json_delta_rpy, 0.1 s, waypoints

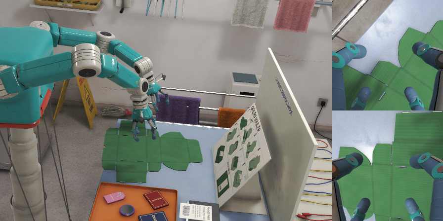R 549 -172 169, 20 -10 -98, -69 69 -21, 80, tips 0 -49 123, 45 0 123, 0 45 123, -45 0 123. L 614 146 135, 38 -3 -92, 92 -11 38, 80, tips 0 49 124, 44 0 124, 0 -44 124, -44 0 124. Base. Camera 480 -1591 1087, 9 87 -49, 99 -5 9

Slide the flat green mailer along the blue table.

{"right": {"position": {"x": 22.4, "y": -17.1, "z": -16.4}, "rotation": {"roll": -3.4, "pitch": -2.6, "yaw": 13.1}, "grip": 0.58, "thumb": {"thumb_x": 0.0, "thumb_y": 0.0, "thumb_z": 1.0}, "index": {"index_x": -6.0, "index_y": 0.0, "index_z": 0.0}, "middle": {"middle_x": 0.0, "middle_y": -6.0, "middle_z": 0.0}, "ring": {"ring_x": 6.0, "ring_y": 0.0, "ring_z": 0.0}}, "left": {"position": {"x": -1.2, "y": 0.1, "z": -5.6}, "rotation": {"roll": -0.2, "pitch": -0.4, "yaw": 0.0}, "grip": 0.58, "thumb": {"thumb_x": 0.0, "thumb_y": 0.0, "thumb_z": -1.0}, "index": {"index_x": -6.0, "index_y": 0.0, "index_z": -1.0}, "middle": {"middle_x": 0.0, "middle_y": 5.0, "middle_z": -1.0}, "ring": {"ring_x": 5.0, "ring_y": 0.0, "ring_z": -1.0}}}
